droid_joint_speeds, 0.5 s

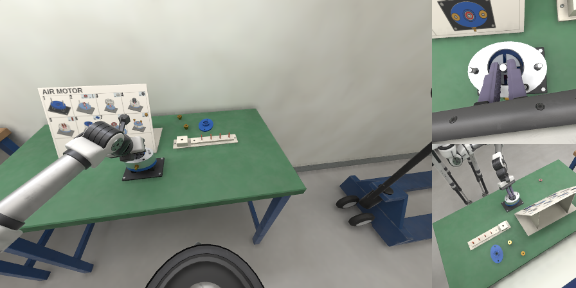R joints -94 96 83 123 104 64 -41, 711 226 114, 58 7 -81, 11 -99 0, 11. Torso joints 601. Camera 252 -13 547, 72 -12 -69, -16 -99 0

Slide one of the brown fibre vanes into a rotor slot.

[0.02, 0.04, -0.06, -0.02, -0.08, 0.04, 0.01, 0.78, 0.000]
